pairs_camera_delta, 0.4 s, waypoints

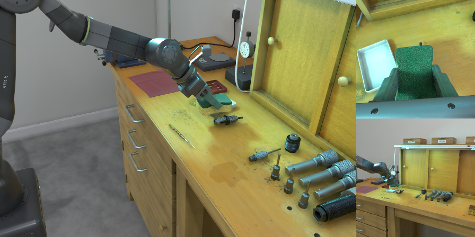R 107 -55 993, 65 52 55, 27 52 -81, 50. Camera 1472, 0 -84 -54

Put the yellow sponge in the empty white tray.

position x=+15 y=-33 z=+66 rotation rx=-0.1 ry=-12.4 rz=-7.8 grip=-1
